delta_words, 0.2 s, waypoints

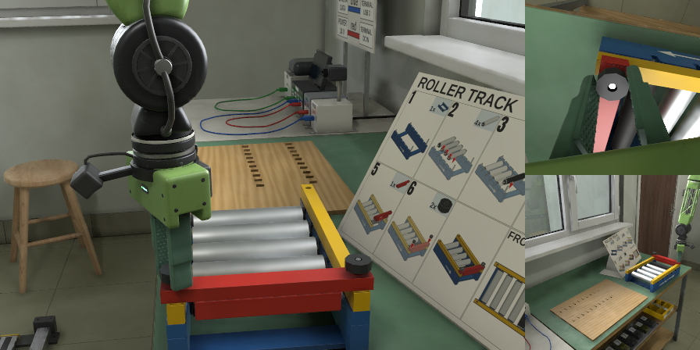R -103 324 592, 0 100 0, -53 0 85, 29. Base. Camera 434, -1 32 95, 100 2 0

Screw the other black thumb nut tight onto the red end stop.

R left 1 cw 3 open 9 B500500500
